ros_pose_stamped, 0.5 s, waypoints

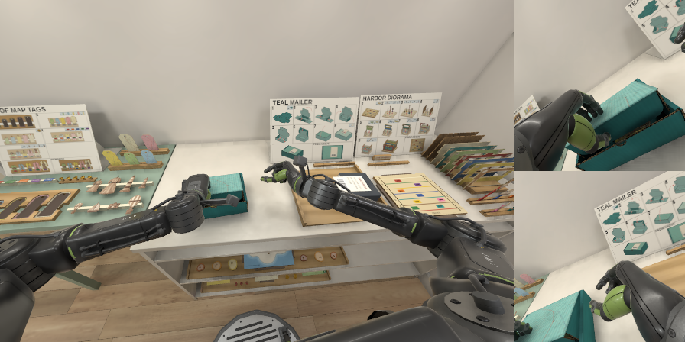R 515 -144 981, 45 75 -49, 86 -52 -1, 12, tips 15 28 124, 15 66 125, 7 44 74, -10 40 66, -21 39 60. L 502 65 947, 37 -1 -93, -93 2 -37, 39, tips 15 -21 124, 21 -74 125, 4 -76 125, -13 -72 122, -28 -72 109. Base. Camera 103 -19 1405, 71 -16 -69, -22 -98 0
right_pose: {position: {x: 0.5153, y: -0.1436, z: 0.9805}, orientation: {x: -0.753, y: -0.423, z: -0.438, w: 0.250}}
right_gripper: {position: 0.0121}
right_thumb: {thumb_x: 0.0151, thumb_y: 0.0277, thumb_z: 0.1242}
right_index: {index_x: 0.0153, index_y: 0.0660, index_z: 0.1251}
right_middle: {middle_x: 0.0066, middle_y: 0.0436, middle_z: 0.0736}
right_ring: {ring_x: -0.0098, ring_y: 0.0402, ring_z: 0.0659}
right_little: {little_x: -0.0210, little_y: 0.0389, little_z: 0.0599}
left_pose: {position: {x: 0.5022, y: 0.0648, z: 0.9470}, orientation: {x: -0.687, y: 0.702, z: -0.136, w: 0.130}}
left_gripper: {position: 0.0388}
left_thumb: {thumb_x: 0.0152, thumb_y: -0.0213, thumb_z: 0.1242}
left_index: {index_x: 0.0207, index_y: -0.0740, index_z: 0.1253}
left_middle: {middle_x: 0.0040, middle_y: -0.0762, middle_z: 0.1254}
left_ring: {ring_x: -0.0126, ring_y: -0.0717, ring_z: 0.1217}
left_little: {little_x: -0.0275, little_y: -0.0717, little_z: 0.1095}
base: {forward: 0.0000, left: 0.0000, turn_left: 0.000}

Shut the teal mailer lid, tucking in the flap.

right_pose: {position: {x: 0.5155, y: -0.1436, z: 0.9805}, orientation: {x: -0.753, y: -0.423, z: -0.438, w: 0.250}}
right_thumb: {thumb_x: 0.0151, thumb_y: 0.0275, thumb_z: 0.1242}
right_index: {index_x: 0.0148, index_y: 0.0654, index_z: 0.1248}
right_middle: {middle_x: 0.0066, middle_y: 0.0440, middle_z: 0.0729}
right_ring: {ring_x: -0.0099, ring_y: 0.0402, ring_z: 0.0659}
right_little: {little_x: -0.0216, little_y: 0.0388, little_z: 0.0599}
left_pose: {position: {x: 0.4883, y: 0.0641, z: 0.9301}, orientation: {x: -0.695, y: 0.718, z: -0.025, w: 0.024}}
left_gripper: {position: 0.0462}
left_thumb: {thumb_x: 0.0150, thumb_y: -0.0168, thumb_z: 0.1243}
left_index: {index_x: 0.0207, index_y: -0.0787, index_z: 0.1254}
left_middle: {middle_x: 0.0038, middle_y: -0.0801, middle_z: 0.1248}
left_ring: {ring_x: -0.0126, ring_y: -0.0769, ring_z: 0.1217}
left_little: {little_x: -0.0276, little_y: -0.0767, little_z: 0.1095}
